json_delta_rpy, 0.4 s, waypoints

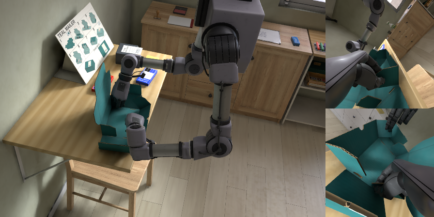R 408 -102 1009, 18 -22 -96, 8 98 -20, 0, tips 15 38 123, 21 52 125, 5 51 124, -12 43 55, -28 40 51. L 321 107 1050, 28 -38 -88, 13 93 -35, 0, tips 15 -39 124, 21 -53 124, 5 -52 125, -11 -40 61, -27 -38 55. Base. Camera 232 1193 2133, -2 -76 -66, -99 -6 10

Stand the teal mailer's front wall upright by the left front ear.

{"right": {"position": {"x": -1.9, "y": -2.1, "z": -12.0}, "rotation": {"roll": -0.1, "pitch": -1.1, "yaw": 0.0}, "thumb": {"thumb_x": 0.6, "thumb_y": 16.9, "thumb_z": -6.9}, "index": {"index_x": -1.0, "index_y": -6.7, "index_z": -2.5}, "middle": {"middle_x": 0.0, "middle_y": -3.8, "middle_z": -0.8}, "ring": {"ring_x": 0.1, "ring_y": -0.1, "ring_z": 0.3}, "little": {"little_x": 0.4, "little_y": -0.7, "little_z": 0.5}}, "left": {"position": {"x": 0.0, "y": -0.4, "z": 0.3}, "rotation": {"roll": 0.0, "pitch": 0.0, "yaw": 0.6}, "grip": 0.01, "thumb": {"thumb_x": 2.1, "thumb_y": -17.2, "thumb_z": -6.6}, "index": {"index_x": 0.0, "index_y": 6.0, "index_z": -2.1}, "middle": {"middle_x": 0.0, "middle_y": 8.0, "middle_z": -4.4}, "ring": {"ring_x": 0.0, "ring_y": -1.0, "ring_z": -3.9}, "little": {"little_x": 0.0, "little_y": -1.0, "little_z": -2.7}}, "base": {"forward": -0.1, "left": 0.3, "turn_left": 0.0}}
